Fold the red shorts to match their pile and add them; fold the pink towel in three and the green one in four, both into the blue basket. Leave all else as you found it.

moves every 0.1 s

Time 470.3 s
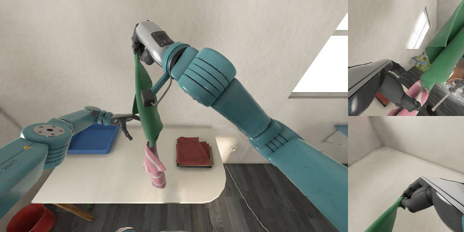C542 R480529340452553570470415544000t514546621i521555626m504554624e567571300 L461618350569542441435500424080t515501625i521406625m504406625e421571298 E500542

hold
hold
hold
hold
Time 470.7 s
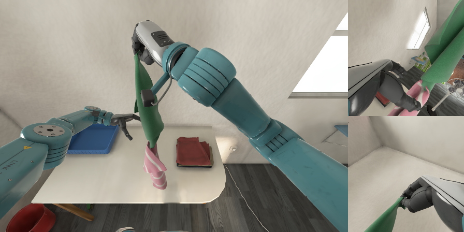C542 R480529340452553570470415544000t514546621i521555626m504554624e567571300 L461618350569542441435500424080t515501625i521406625m504406625e421571298 E500542

hold
hold
hold
hold
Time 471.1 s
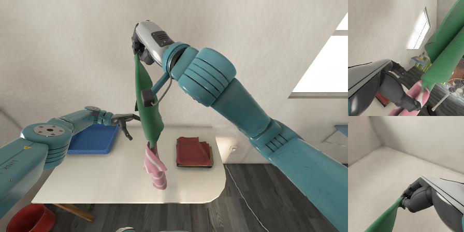C542 R480529340452553570470415544000t514546621i521555626m504554624e567571300 L461618350569542441435500424080t515501625i521406625m504406625e421571298 E500542

hold
hold
hold
hold
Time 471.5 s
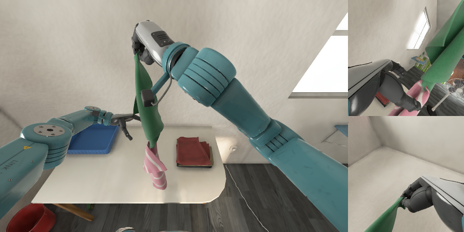C542 R480529340452553570470415544000t514546621i521555626m504554624e567571300 L461618350569542441435500424080t515501625i521406625m504406625e421571298 E500542

hold
hold
hold
hold
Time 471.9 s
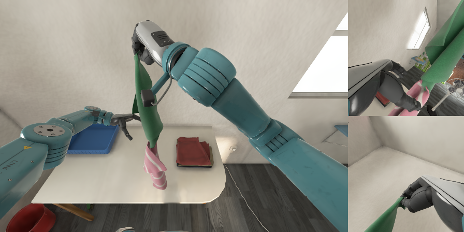C542 R480529340452553570470415544000t514546621i521555626m504554624e567571300 L461618350569542441435500424080t515501625i521406625m504406625e421571298 E500542

hold
hold
hold
hold
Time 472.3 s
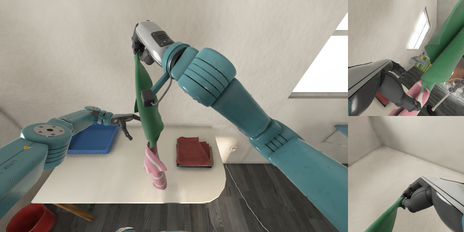C542 R480529340452553570470415544000t514546621i521555626m504554624e567571300 L461618350569542441435500424080t515501625i521406625m504406625e421571298 E500542

hold
hold
hold
L508505495
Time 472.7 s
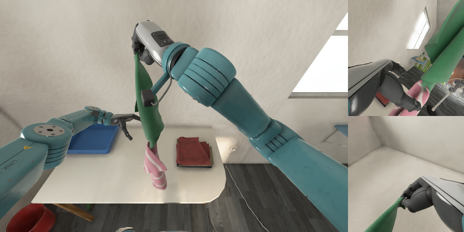C542 R480529340452553570470415544000t514546621i521555626m504554624e567571300 L461618350569543442436500424080t515501625i521406625m504406625e421571298 E500542

L516510488t501498500i500502500m500501500
R500500500 L519511484t501494501i500505501m500503500
L519511483t500501500i500501500m500501500
L518510485t500497500i500502500m500502500
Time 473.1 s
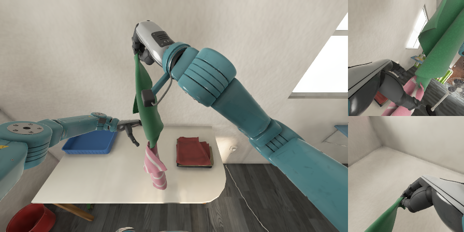C542 R480530340452553570470415544000t514546621i521555626m504554624e568571300 L469623344569542441435500424076t515499625i521409626m504408625e412567296 E500542

L517509486t500501499i500498499m500499500
L514508488t500499500i500501500m500501500
L511507490t500501500i500499500m501500500
L508505493m500501500
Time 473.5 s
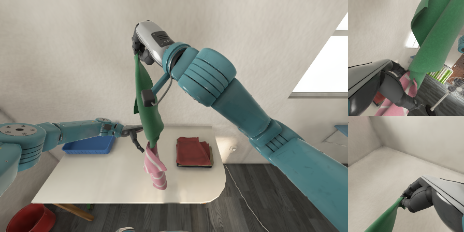C542 R480530340452553570470415544000t515546621i521555626m504554624e568571300 L475626339569542441435500424075t515498625i521409626m504408625e409567294 E500542

L506503496m500499500
L503501498m499500500
hold
hold
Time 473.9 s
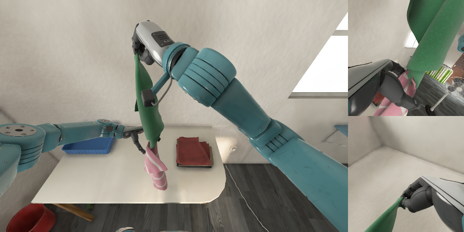C542 R480530340452553570470415544000t515546621i521555626m504554624e568571300 L476627338569542441435500424076t515499625i521409626m504408625e408567294 E500542

Lt500499500i500502500m500503500
Lt500497500i500503500
hold
hold
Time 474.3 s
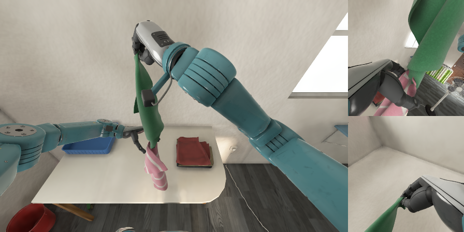C542 R480530340452553570470415544000t515546621i521555626m504554624e568571300 L476626338569542441435500424071t515496625i521411626m504411625e409567294 E500542

Lt500494500i500504500m501503500
Lt500501500i499500500m501500500
Lt500496500i500503500m500502500
Lt500500499i500501500m500502500
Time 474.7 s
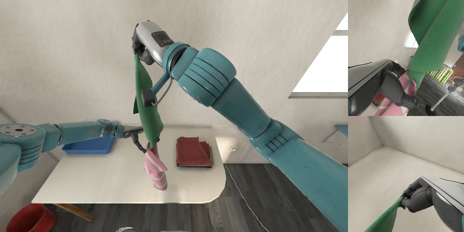C542 R480530340452553570470415544000t515546621i521555626m504554624e568571300 L476626338569542441435500424066t515493625i521414626m504412625e409567294 E500542

Lt500499500m500501500
Lt500494500i500505500m500504500
Lt500498500i500501500m500501500
Lt500494500i500503500m500502500
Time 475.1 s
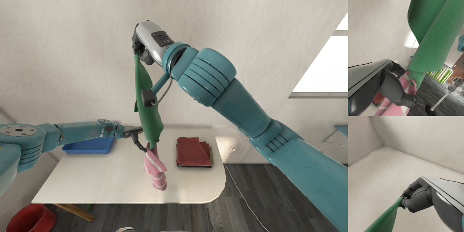C542 R480530340452553570470415544000t515546621i521555626m504554624e568571300 L476626338569542441435500424059t515490625i521417626m504415625e409567294 E500542

Lt500501500i500501500
Lt500495500i500504500m500502500
Lt500490499i500507499m500505499
Lt500487498i500509499m500506499
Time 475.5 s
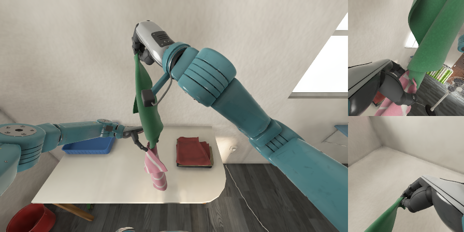C542 R480530340452553570470415544000t515546621i521555626m504554624e568571300 L476626338569542441435500424047t515482624i521422625m504419625e409567294 E500542

Lt501488498i500509499m500507499
Lt501491499i500508500m500506500
Lt500493499i500507499m500506500
Lt500494499i500506499m500505500
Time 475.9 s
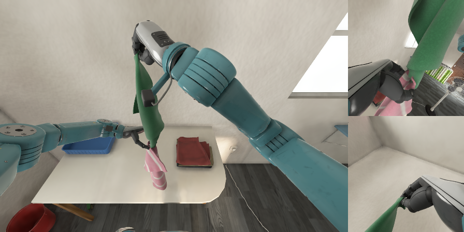C542 R480530340452553570470415544000t515546621i521555626m504554624e568571300 L476626338569542441435500424028t516472623i521432624m504427624e409567294 E500542

Lt500494499i500505499m500505500
Li500505500m500504500
Lt500495500i500505500m500504500
Lt500495499m500504499
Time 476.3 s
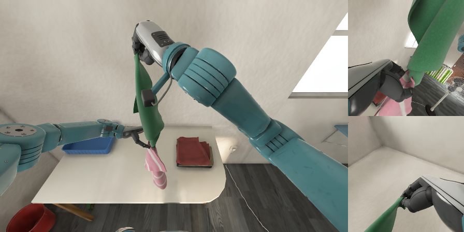C542 R480530340452553570470415544000t515546621i521555626m504554624e568571300 L476626338569542441435500424018t516467622i521436624m504432624e409567294 E500542

Lt500494499i500505499m500504500
Li500505499m500504500
Lt500495499i500505499
Li500505499m500503500
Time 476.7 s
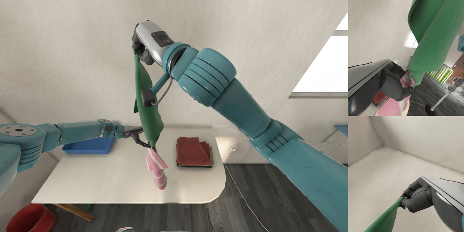C542 R480530340452553570470415544000t515546621i521555626m504554624e568571300 L476626338569542441435500424012t516464622i521439624m504436624e409567294 E500542

Lt501495499i500505499
Lt501494499i499506499m500503500
hold
Lt500493498i499506498m500503499
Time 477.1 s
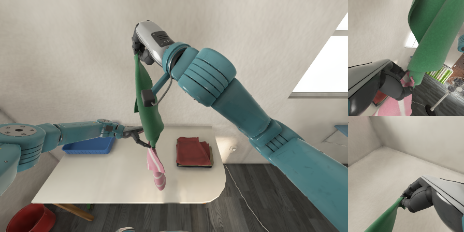C542 R480530340452553570470415544000t515546621i521555626m504554624e568571300 L476626338569542441435500424011t516464623i521440625m504438625e409567294 E500542

Li500507498m500503499
hold
Lt501493498
hold
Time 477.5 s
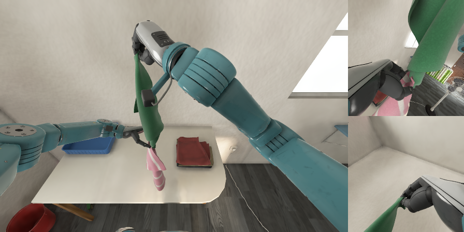C542 R480530340452553570470415544000t515546621i521555626m504554624e568571300 L476626338569542441435500424010t516464623i521440625m504439624e409567294 E500542

Lt501492498
hold
hold
Li500507498m500503499
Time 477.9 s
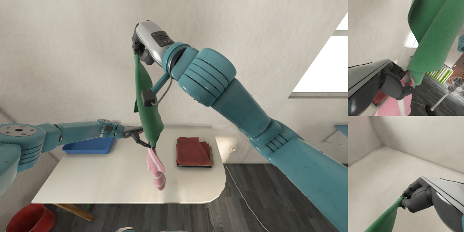C542 R480530340452553570470415544000t515546621i521555626m504554624e568571300 L476626338569542441435500424009t516464623i521440625m504439624e409567294 E500542

hold
hold
hold
hold
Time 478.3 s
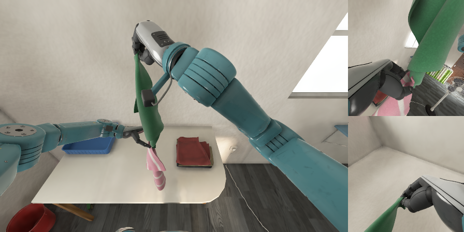C542 R480530340452553570470415544000t515546621i521555626m504554624e568571300 L476626338569542441435500424009t516464623i521440625m504440624e409567294 E500542

hold
hold
hold
hold
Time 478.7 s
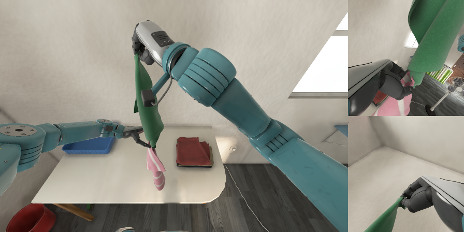C542 R480530340452553570470415544000t515546621i521555626m504554624e568571300 L476626338569542441435500424009t516464623i521440625m504440624e409567294 E500542

hold
Le499504499
Le496510494
Le495514492
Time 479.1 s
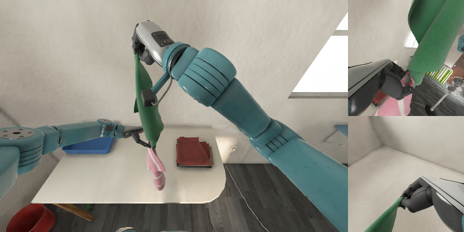C542 R480529340452553570470415544000t515546621i521555626m504554624e567571300 L476626338569542441435500424009t516464623i521440625m504440624e408569293 E500542

Le496514492
Li499507498e498513492
Le499514492
Lt501492498e499514492
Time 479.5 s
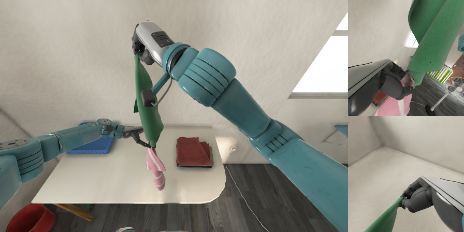C542 R480530340452553570470415544000t515546621i521555626m504554624e568571300 L476627338569543441435500424009t516464623i521440625m504440624e407575289 E500542

Le500514493
Lt501491497e501514493
R500499500501502500500 L500500500500496500500i500508497m500503499
R500499501501504500500 L500500500500489500500
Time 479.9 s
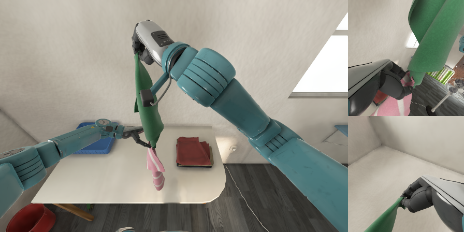C542 R480529340453553571471415544000t514546621i521555626m504554624e567571300 L476626338571543444439499421009t516463623i521441625m504440624e406580286 E500542

R499500501500505500500 L498500500501485500500
R498500501500506500500 L498500499500483499500
R498499501500506500500m501489494 L499500500500483499500
R500500501500506500500 L499500500500484500500t501492498
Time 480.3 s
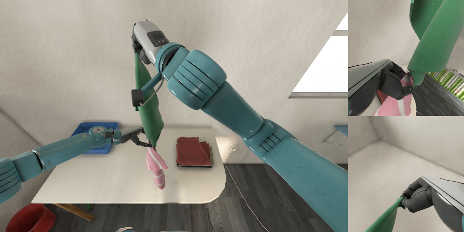C542 R480529341459553574474415546000t515546621i521555626m505554624e564571300 L476627339583542463459500409008t515463623i521440625m504440624e396580278 E500542

R500500502500506500500 L499500500500484500500
R500500502500507500500 L500500500500483500500
R499500502500507500500e492495502 L500500500500483500500e489505482
R499500501500506500500 L499500499500484500500
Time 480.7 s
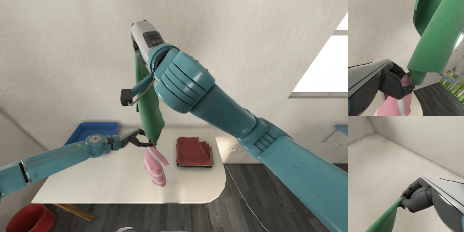C542 R480529342467553578479415549000t515546621i522555626m505554624e560570300 L476626340589543484482499402008t515462623i521440625m504439625e390581271 E500542

R499499501500506500500 L499500500500484500500
R499499502500506500500 L500500500500484500500
R499500502500506500500 L501500500500484500500
R499500502500507500500 L501500499501484500500
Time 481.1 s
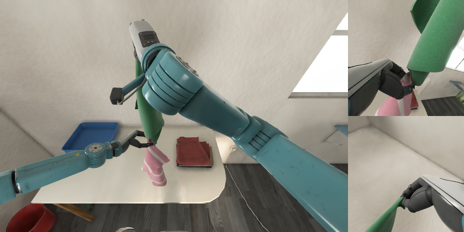C542 R480529342473553580483415550000t515546621i522555626m505554624e556569301 L476626341590543505505500400007t515462623i521441625m504439625e387581266 E500542

R499500501500507500500 L500500500501483500500
R499500502500506500500e495492502 L500500500500483500500
R499500502500506500500e496489503 L501500500500484500500
R500500502500506500500e498487504 L502500500500484500500
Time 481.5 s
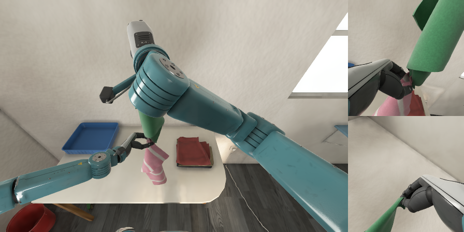C542 R480530343481553583488415552000t515546621i522555626m505554624e553566301 L476627341587543526529500404007t514462623i521441625m504439625e387584264 E500542

R500500502500506500500 L501500500500484500500
R500499502500507500500e495488503 L501500500500483500500
R499500502500507500500 L501500500500483500500
R499499502500506500500e495488502 L502500500500484500500e513514501
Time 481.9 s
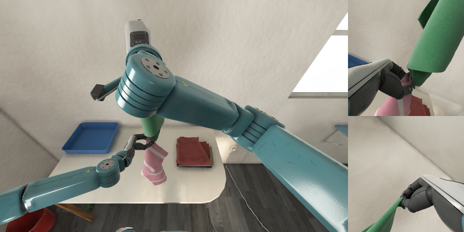C542 R480529344489553584493415552000t515546621i522555626m505554624e551561302 L476626342578543546551500414007t514462623i521441625m504439625e391589263 E500542

R499500502500506500500e495487502 L502500500500484500500
R499500502500506500500 L502500501501483500500
R499500502500506500500e493488501 L502500501501483500500
R499500502500506500500 L502501500500484500500
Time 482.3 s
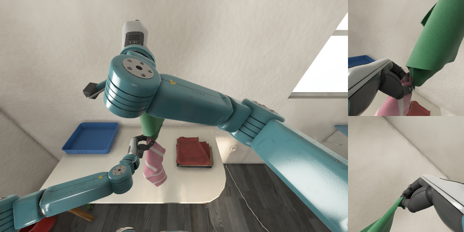C542 R480529345496553585497415553000t515546621i522555626m505554624e548557303 L476626343565543563570500428007t514462623i521441625m504439625e398596263 E500542

R499499502500506500500e494487501 L502500501500484500500
R499500502499506500500 L502500501500483500500
R500499502500507500500e493487500 L502500501500483500500t502493498e527514504
R500500502500507500500 L502500501500483500500
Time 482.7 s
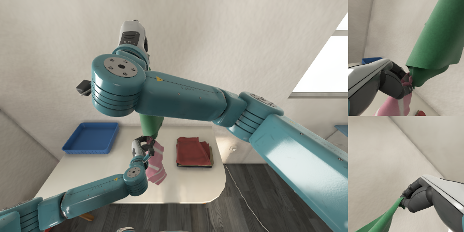C542 R480529346504553585502415553000t515546621i522555626m506554624e546552303 L476626344548543577585500447007t514461622i521441625m504439625e408602263 E500542

R499499502500506500500e494486500 L503500501500483500500
R499500502500506500500 L502500501500483500500
R499500502500507500500e493488499 L503500501500483500500
R499500502500506500500 L503500502500483500500m500504499
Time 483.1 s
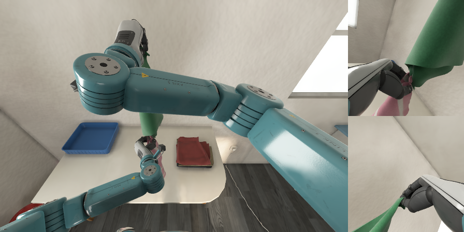C542 R480529347512553584507415552000t515546621i522555626m506554624e542547303 L476626345528543586595500469006t514461622i521441625m504439625e421607265 E500542

R499499502500506500500e492490498 L503500502500483500500e532504506
R499499502500506500500 L502500502500483500500i499508498
R499500502500507500500e490490497 L502500502500483500500
R500500502500507500500e491489497 L502500502500483500500t503493498
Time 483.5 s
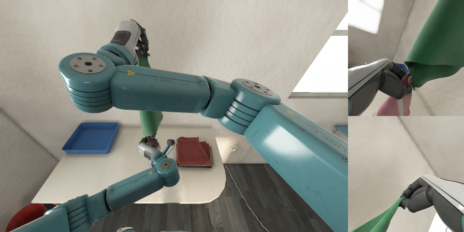C542 R480530348520553583512415551000t515546621i522555626m506554624e539544302 L476627346506543590600499494006t513461622i521442625m504439625e435609267 E500542

R499499502500506500500 L503499502500483500500i499508497m500505498
R499500503500506500500e487507495 L503500502500483500500e520497504
R499500503500506501500e485514494 L503500503500484500500
R499500503500506501500e486512494 L503500503500483501500e531488514
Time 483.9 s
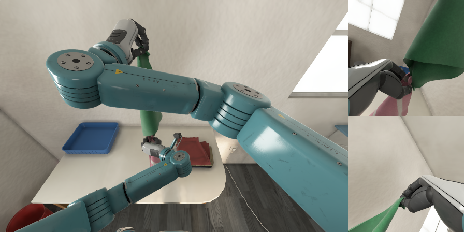C542 R480529349527553580517415550000t515546621i522555626m506554624e534545300 L476626347484542589598500517005t513461622i521442625m504440625e448607270 E500542

R499499502500505500500 L502500502499488500500
R500501500 L501500501499495500500
hold
hold
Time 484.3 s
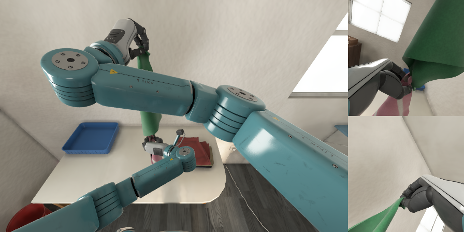C542 R480529349530553579518415550000t515546621i522555626m506554624e531545299 L476626347477543588597500525005t513461622i521442625m504440625e454604273 E500542

hold
hold
hold
hold
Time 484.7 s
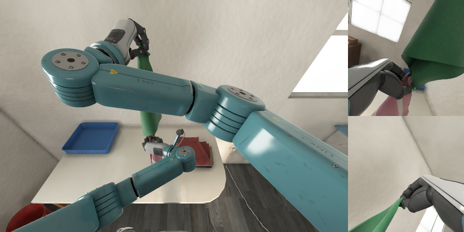C542 R480529349530553579518415550000t515546621i522555626m506554624e531545299 L476626347478543588597500525005t513461622i521442625m504440625e454604273 E500542

hold
hold
hold
hold
